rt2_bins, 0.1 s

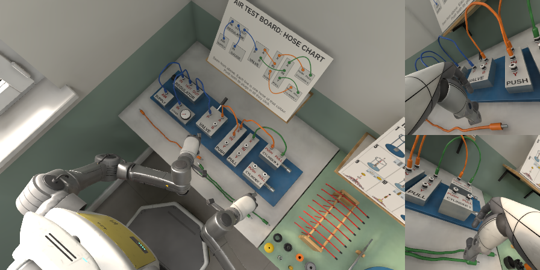R 465 -224 806, 16 0 -99, 92 -36 15, 14, tips 16 29 122, 18 72 124, 7 47 80, -11 43 71. L 537 85 799, 22 11 -97, -87 -43 -25, 11, tips 17 -31 122, 18 -71 124, 7 -47 80, -11 -43 71. Base. Camera 329 -218 2036, 20 24 -95, 61 -79 -7

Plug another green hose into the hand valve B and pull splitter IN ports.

0 125 124 126 117 134 132 221 128 128 128 128 128 128 128 128 128 128 128 128 122 129 127 135 134 119 228 128 128 128 128 128 128 128 128 128 128 128 128 128 128 128
